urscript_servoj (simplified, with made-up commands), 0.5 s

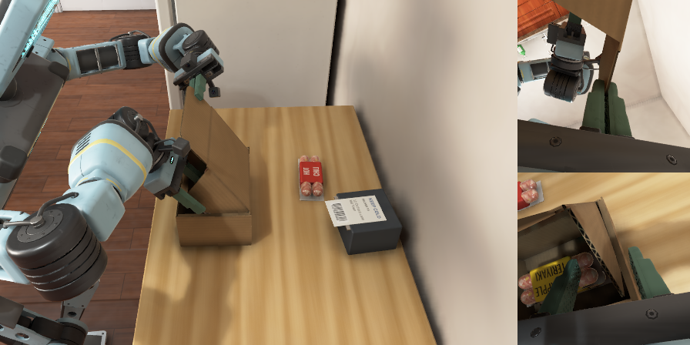R joints 145 31 -99 124 67 -85 106, 518 -94 936, 62 -1 -78, -14 -99 -10, 54. L joints 100 51 -53 107 147 -45 86, 510 86 1060, 0 -100 -1, 82 0 58, 2. Torso joints 297. Base. Camera 602 -808 1623, 4 75 -66, 100 -4 0
right: servoj([2.5287, 0.5360, -1.7263, 2.1671, 1.1766, -1.4810, 1.8430])
right: rq_move(129)
left: servoj([1.7534, 0.8844, -0.9292, 1.8628, 2.5596, -0.7844, 1.5004])
left: rq_move(251)
set_torso([0.297])
set_base([0.000, 0.000, 0.0000])

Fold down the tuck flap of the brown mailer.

right: servoj([2.5959, 0.7119, -1.5999, 2.2616, 1.3799, -1.4272, 1.5866])
left: servoj([1.7288, 0.8607, -0.8968, 1.8290, 2.5616, -0.8316, 1.4864])
left: rq_move(255)
set_base([0.000, 0.000, 0.0001])
